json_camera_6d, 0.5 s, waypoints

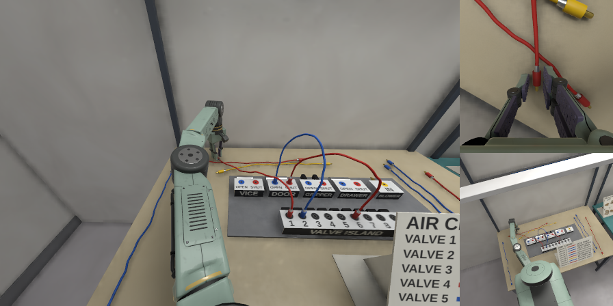R -65 9 834, 0 82 57, -78 36 -52, 23. Base. Camera 515, 0 -82 -57
{"arm": {"position": [-0.065, 0.009, 0.834], "rotation": [0.629, 0.441, -0.640, -0.777, 0.361, -0.515], "gripper": 0.023}, "base": [0.000, 0.000, 0.000]}

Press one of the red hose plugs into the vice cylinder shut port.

{"arm": {"position": [-0.067, 0.018, 0.841], "rotation": [0.630, 0.446, -0.635, -0.776, 0.361, -0.517], "gripper": 0.023}, "base": [0.000, 0.000, 0.000]}
